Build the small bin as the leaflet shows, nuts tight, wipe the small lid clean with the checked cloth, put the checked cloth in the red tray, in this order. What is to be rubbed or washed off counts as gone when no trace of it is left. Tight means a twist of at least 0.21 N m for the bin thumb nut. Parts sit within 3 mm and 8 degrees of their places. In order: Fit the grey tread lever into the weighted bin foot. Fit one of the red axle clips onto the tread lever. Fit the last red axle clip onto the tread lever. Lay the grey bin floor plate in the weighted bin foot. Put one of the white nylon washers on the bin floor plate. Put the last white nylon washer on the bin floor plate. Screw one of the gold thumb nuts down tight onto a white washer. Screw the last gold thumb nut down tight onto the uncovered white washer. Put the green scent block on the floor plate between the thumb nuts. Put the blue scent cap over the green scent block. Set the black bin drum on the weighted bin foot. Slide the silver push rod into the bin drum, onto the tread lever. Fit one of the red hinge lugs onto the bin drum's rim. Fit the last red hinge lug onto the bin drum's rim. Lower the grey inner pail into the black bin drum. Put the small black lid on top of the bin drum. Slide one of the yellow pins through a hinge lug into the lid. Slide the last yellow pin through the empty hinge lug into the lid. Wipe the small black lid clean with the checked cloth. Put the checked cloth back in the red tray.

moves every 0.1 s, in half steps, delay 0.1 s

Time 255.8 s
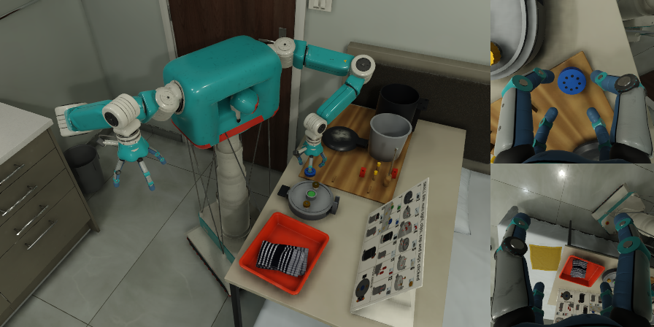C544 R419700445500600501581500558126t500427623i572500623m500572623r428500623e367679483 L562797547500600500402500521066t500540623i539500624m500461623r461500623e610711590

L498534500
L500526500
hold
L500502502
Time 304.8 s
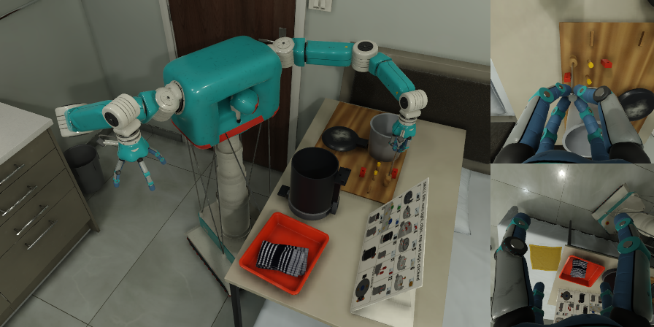C544 R419700445500600501581500558126t500427623i572500623m500572623r428500623e367679483 L639756526500600500405500469011t500512624i511500625m500488625r487500625e611696592

Lt500486491i480500485m500520486r522500486
Lr520500487
Li481500487m500519488
Lt500488493r520500488
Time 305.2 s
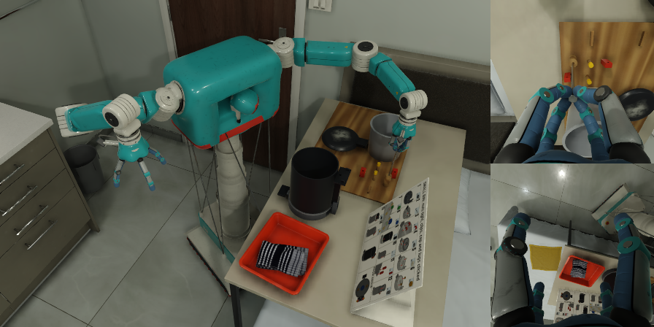C544 R419700445500600501581500558126t500427623i572500623m500572623r428500623e367679483 L639757526500600500405500469008t500511622i509500623m500489623r488500623e611696592

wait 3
L498496502
hold
hold
L498460500
L498422500e496460500
L498404502
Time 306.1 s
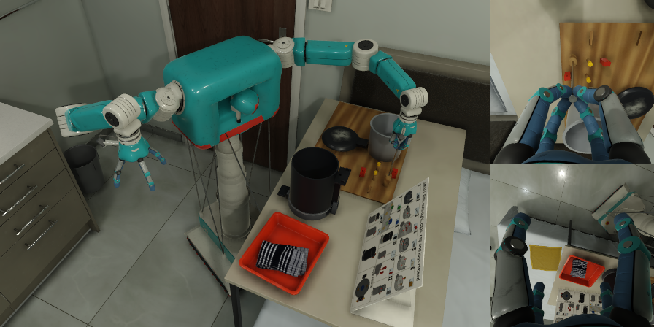C544 R419700445500600501581500558126t500427623i572500623m500572623r428500623e367679483 L639751526500600500405500469008t500511622i509500623m500489623r488500623e611695592

L492408501
L466414485
L441420470
L422426461
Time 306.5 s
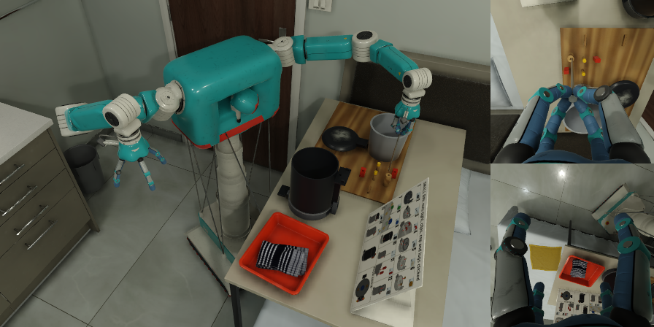C544 R419700445500600501581500558126t500427623i572500623m500572623r428500623e367679483 L634732524500600500405500469008t500511622i509500623m500489623r488500623e609686592

L418430462
L418432462
L418434460
L416434458
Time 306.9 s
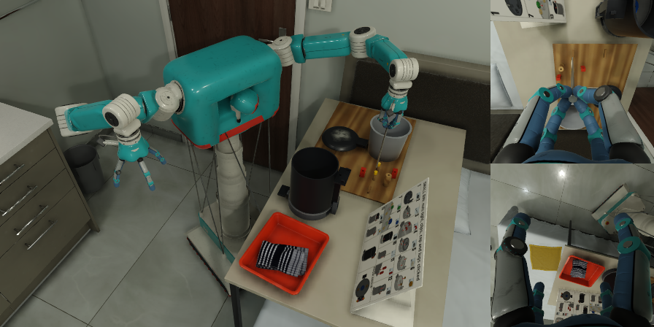C544 R419700445500600501581500558126t500427623i572500623m500572623r428500623e367679483 L617718515500600500405500469008t500511622i509500623m500489623r488500623e605678586

L414436458500498500500
L412440458
L411444456
L409450454
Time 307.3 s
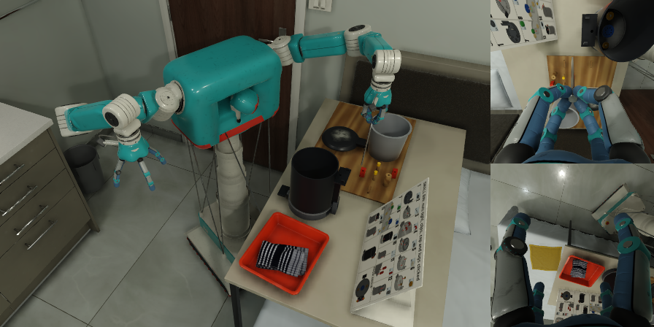C544 R419700445500600501581500558126t500427623i572500623m500572623r428500623e367679483 L598705505500600500405500468008t500511622i509500623m500489623r488500623e598672576

L409464454e447474451
L428500465
L452530477500498500500i481501488m499518489r520501488
L477528490i481501488m499518489r520501488
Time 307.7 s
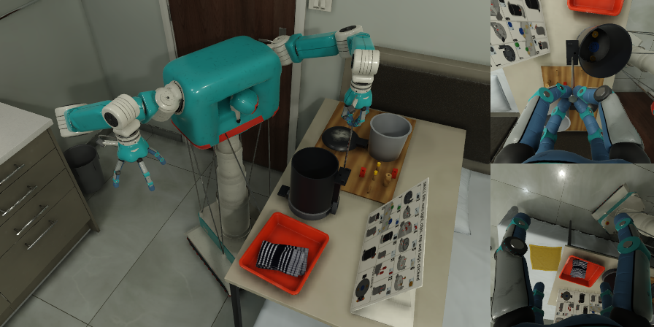C544 R419700445500600501581500558126t500427623i572500623m500572623r428500623e367679483 L581702496500600500405500468008t500511622i509500623m500489623r488500623e588667566

Li481501488m499519489r520501488
Li481501488m499519489r520501488
Li481501488m499519489r520501488
Li481501488m499519488r520501488
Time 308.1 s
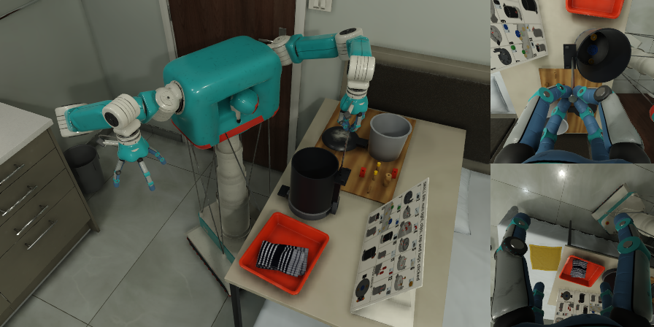C544 R419700445500600501581500558126t500427623i572500623m500572623r428500623e367679483 L580704495500600500406500467008t500511622i509500623m500489623r488500623e588669565

L498504500i481501488m499519488r520501488
L496510500502500498500i481501488m498519488r520501488
L496512500i481501488m498519489r520501488
L498510500i481501488m498519489r520501488
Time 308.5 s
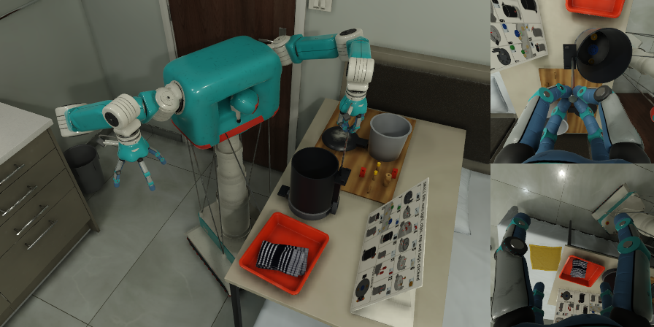C544 R419700445500600501581500558126t500427623i572500623m500572623r428500623e367679483 L579706495501600501406501467008t500511622i509500623m500489623r488500623e588669564

L500510502i481501488m498519489r520501488
L500508502i481501488m498519488r520501488
Li481501488m498519488r520501488
L498498502i481501488m498519488r520501488
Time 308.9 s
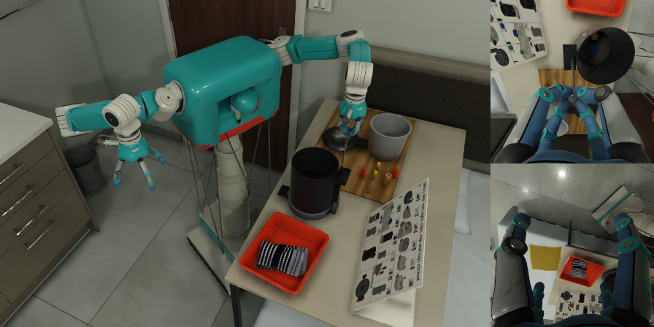C544 R419700445500600501581500558126t500427623i572500623m500572623r428500623e367679483 L579709495501600501406501467008t500511622i509500623m500489623r488500623e588671564

Li481501488m498519488r520501488
Li481501488m498519489r520501488
L498502502i481501488m498519489r520501488
L498524500i481501488m498519489r520501488
L500548500i481501488m498519488r520501488
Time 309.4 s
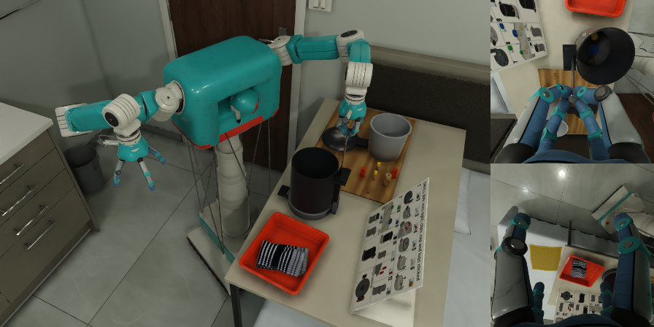C544 R419700445500600501581500558126t500427623i572500623m500572623r428500623e367679483 L579710495501600501406501467008t500511622i509500623m500489623r488500623e589671565

L500562502i481501488m498519488r520501488
L500564502i481501488m498519488r520501488
L500564502i481501488m498519488r520501488
L498564502i481501488m498519489r520501488
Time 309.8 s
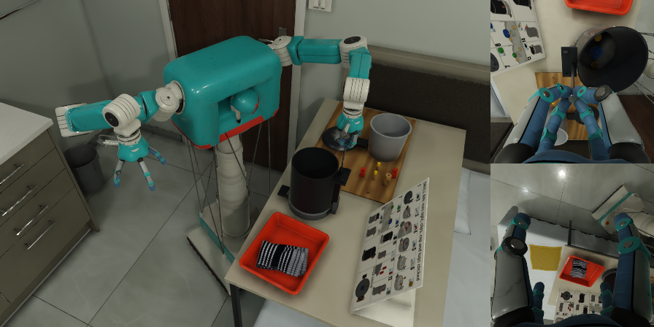C544 R419700445500600501581500558126t500427623i572500623m500572623r428500623e367679483 L579724495501600501406502467008t500511622i509500623m500489623r488500623e592677565

L498564502i481501488m498519489r520501488
L500556502t499488493i481501488m498519488r520501488
L500532500t499488493i481501488m498519488r520501488
L498508500t499488493i481501488m498519488r520501488
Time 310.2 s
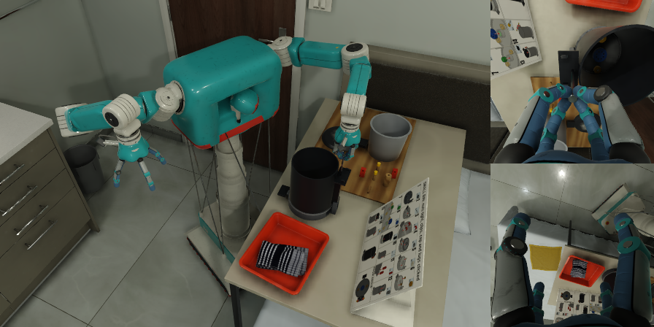C544 R419700445500600501581500558126t500427623i572500623m500572623r428500623e367679483 L580737495501600501406502467008t500511622i509500623m500489623r488500623e594684565

Lt499488493i481501488m498519488r520501488
L498496502t499488493i481501488m498519489r520501488
Lt499488493i481501488m498519489r520501488
L500500502t499488493i481501488m497519489r520501488
L498514502t499488493i481501488m497519488r520501488
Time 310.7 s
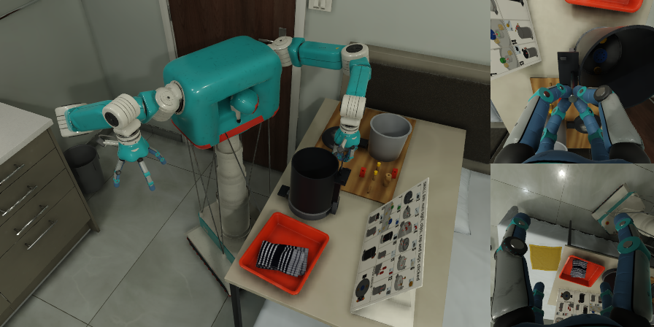C544 R419700445500600501581500558126t500427623i572500623m500572623r428500623e367679483 L579738495501600501406502467008t500511622i509500623m500489623r488500623e594684565

L498530502t499488493i481501488m497519488r520501488
L498538502t499488493i481501488m497519488r520501488
L498538502t499488493i481501488m497519488r520501488
L498534502t499488493i481501488m497519488r520501488
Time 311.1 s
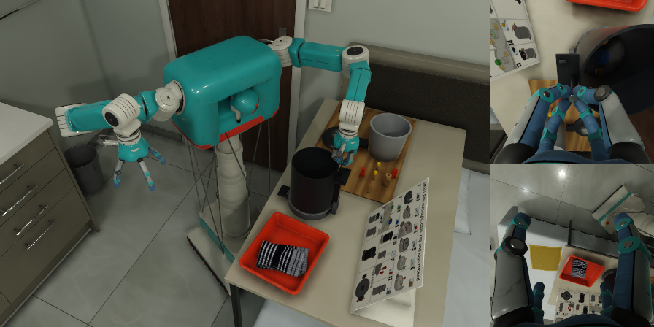C544 R419700445500600501581500558126t500427623i572500623m500572623r428500623e367679483 L579743495501600501406502467008t500511622i509500623m500489623r488500623e595687565

L498530502t499488493i481501488m497519489r520501488
L498518502t499488493i481501488m497519489r520501488
Lt499488493i481501488m497519489r520501488
Lt499488493i481501488m497519488r520501488
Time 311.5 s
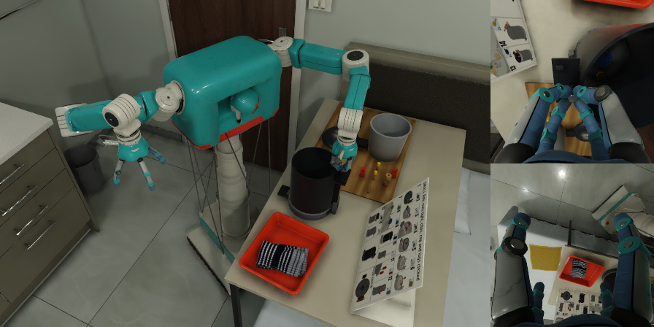C544 R419700445500600501581500558126t500427623i572500623m500572623r428500623e367679483 L579750495501600501406502467008t500511622i509500623m500489623r488500623e595691565

Lt499488493i481501488m497519488r520501488
Lt499490495i485501491m498515491r516501491
Lt500496498i494500497m499506497r507500497
Lt500501500i501500500m500499500r499500500
Lt500502500i502500500m500498500r498500500
Lt500503500i503500500m500497500r497500500
Lt500504500i503500500m500496500r496500500
Lt500507500i509500500m500493500r493500500
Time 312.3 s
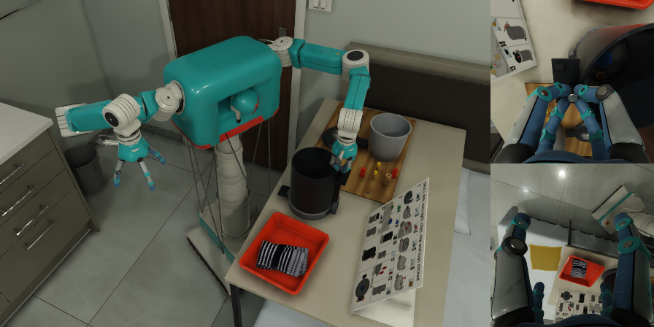C544 R419700445500600501581500558126t500427623i572500623m500572623r428500623e367679483 L579750495501600501406502467013t500513623i512500624m500487623r486500623e595691565

Lr495500500
hold
Li503500500
L500496500t500501500
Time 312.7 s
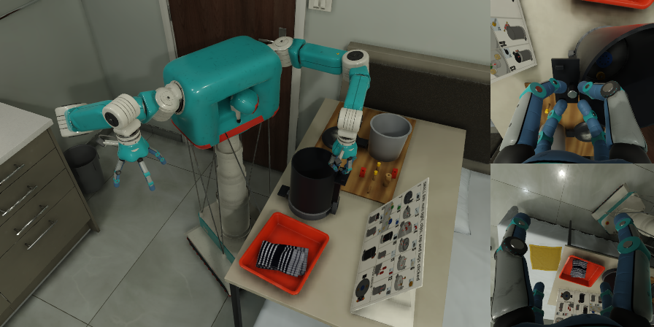C544 R419700445500600501581500558126t500427623i572500623m500572623r428500623e367679483 L579750495501600501406502467026t500520623i520500623m500480623r480500623e595691565

L500476502
L500456502
L498462502
L498484502
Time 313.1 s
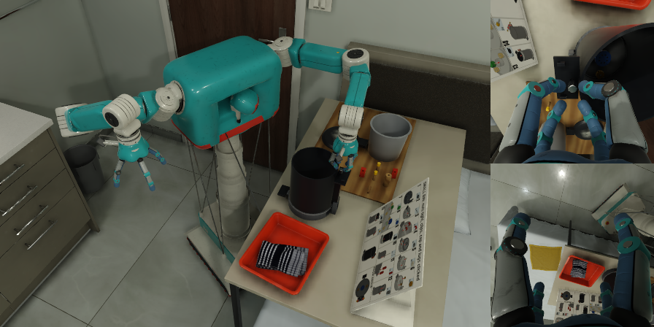C544 R419700445500600501581500558126t500427623i572500623m500572623r428500623e367679483 L579746495501600501406501467027t500521623i521500623m500480623r480500623e595689565

hold
L500498500
L500494502t500502500i502500500m500498500r498500500
L507480511500490500500
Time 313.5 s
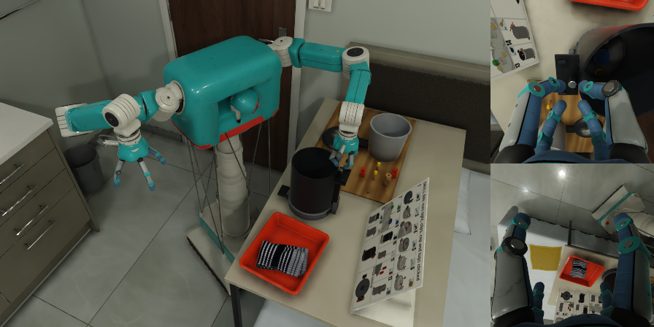C544 R419700445500600501581500558126t500427623i572500623m500572623r428500623e367679483 L579744495501600501406502467027t500521623i521500623m500480623r480500623e595688565

L518466524500476500500
L536486545500470500500
L550522561498468500500e542500562
L556548565498470502500
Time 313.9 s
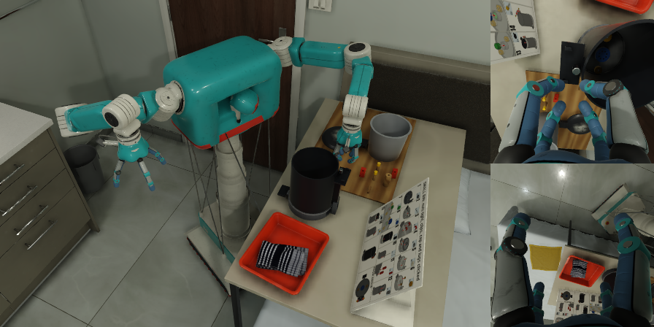C544 R419700445500600501581500558126t500427623i572500623m500572623r428500623e367679483 L584740501501600501411501454031t500523623i522500624m500478623r478500623e599685570

L554556563500474502500
L548562562500478500500
L548564558500478500500
L548564558500480500500
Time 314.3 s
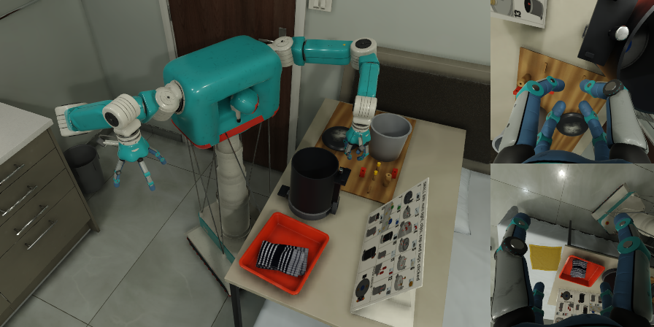C544 R419700445500600501581500558126t500427623i572500623m500572623r428500623e367679483 L596755516500600500424500435031t500523623i523500624m500478623r478500623e608691587

L548566558500480500500
L546566556500478500500
L546566556500478500500
L545568554500478500500
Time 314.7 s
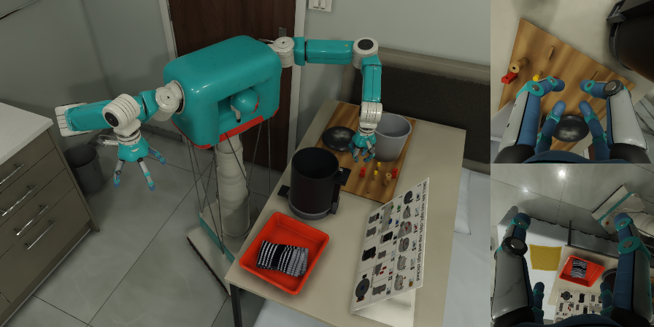C544 R419700445500600501581500558126t500427623i572500623m500572623r428500623e367679483 L606768527500600501434501425031t500523623i523500624m500478623r478500623e611696595

L543570554500478500500
L538564545498476500500
L530554535498474500500e504520518
Re500502500 L516532521500484500500
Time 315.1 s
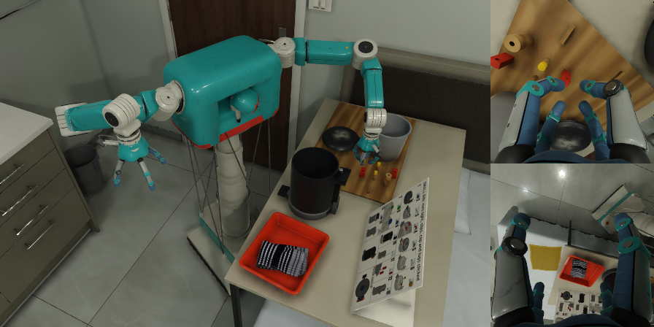C544 R419700445500600501581500558126t500427623i572500623m500572623r428500623e367679483 L615783538500600500447500415031t500523623i523500624m500478623r478500623e613702604

L505508508500494500500
hold
hold
L498516502500502498500
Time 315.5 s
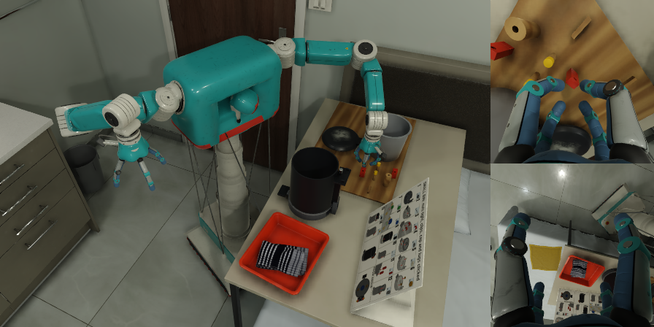C544 R419700445500600501581500558126t500427623i572500623m500572623r428500623e367679483 L617787540500600500454500411031t500523623i523500624m500478623r478500623e613703605

L496532504500504498500
L496540504
L498536502
L500530502
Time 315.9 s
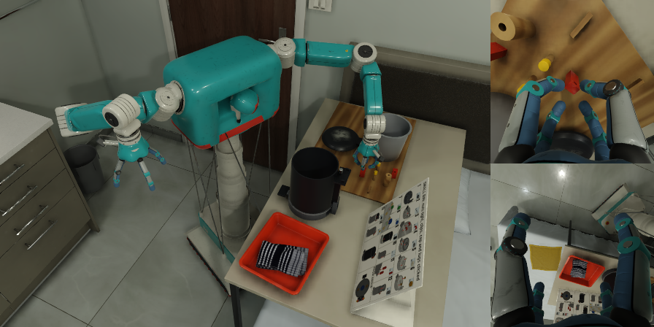C544 R419700445500600501581500558126t500427623i572500623m500572623r428500623e367679483 L617793541500600500453500412031t500523623i523500624m500478623r478500623e613706604

L500522500
L500512500
hold
hold
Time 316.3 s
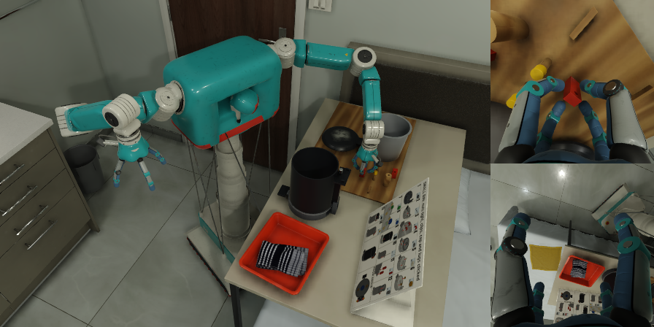C544 R419700445500600501581500558126t500427623i572500623m500572623r428500623e367679483 L617799541500600500453500412031t500523623i523500624m500478623r478500623e613709603

hold
Lt500495500i494500500m500506500r506500500
hold
Lt500495500i494500500
Lt500495500i494500499m500506499r506500499
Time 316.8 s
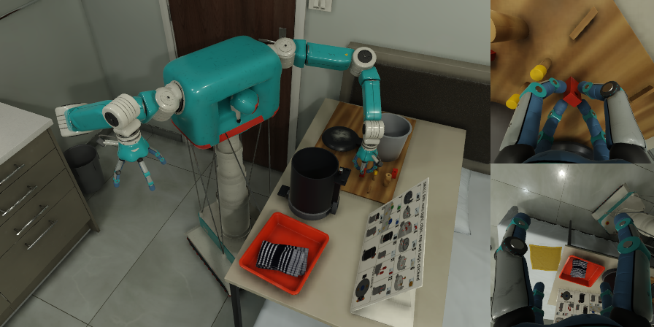C544 R419700445500600501581500558126t500427623i572500623m500572623r428500623e367679483 L617799541500600500453500412023t500518623i518500624m500482624r482500624e613709603

Lt500495500i494500499m500506499r506500499
Lt500495500i494500500m500505500r505500500
Lt500495500i499500500m500505500r500500499
Lt500495500m500504500r500500499
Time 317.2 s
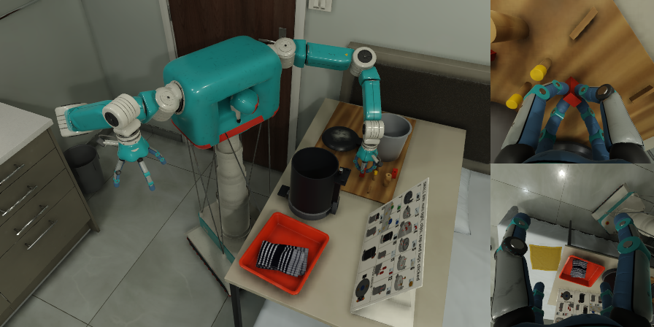C544 R419700445500600501581500558126t500427623i572500623m500572623r428500623e367679483 L617799541500600500453500412012t500513623i515500624m500488623r485500624e613709603

Lt500499500i497500499m500502500r503500499
Lt500492495i483500492m500512493r516500493
Lt500484489i472500483m500523484r526500485
Lt500478484i466500475m500530476r532500476
Lt500480486i467500476m500529478r532500477
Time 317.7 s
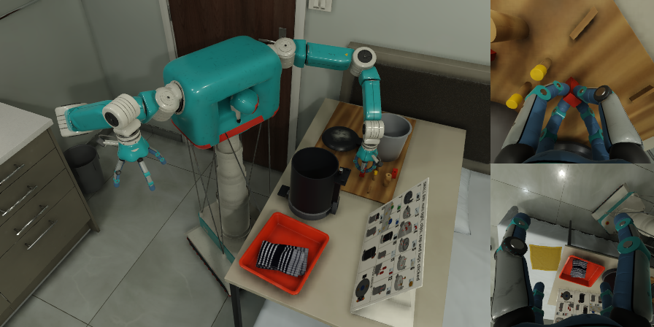C544 R419700445500600501581500558126t500427623i572500623m500572623r428500623e367679483 L617799541500600500453500412007t500511622i514500624m500490622r486500623e613709603

Lm500528478
Lr531500478
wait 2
L496466498
L491436491
